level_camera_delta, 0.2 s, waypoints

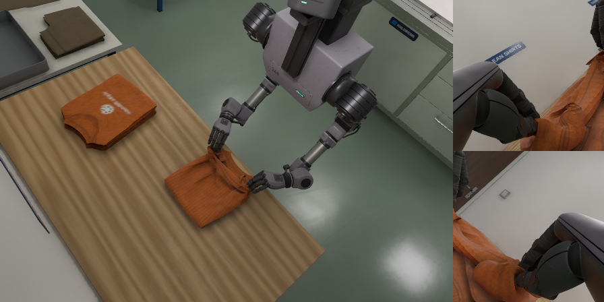R 170 1298 837, -31 61 -73, -9 -78 -62, 0, tips 15 38 124, 21 53 126, 5 53 126, -11 49 122, -28 48 110. L 313 1296 671, -76 62 -19, 63 78 1, 0, tips 14 -42 124, 21 -52 126, 5 -51 126, -11 -47 122, -28 -49 110. Base. Camera 1362, 14 84 53, 99 -16 0

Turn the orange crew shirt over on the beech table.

R504506504502500499499t506541477i498476488m500487493r501498499l500501500 L504507503500500498500t507459475i498525487m500512493r500500500l500499500 B500500500
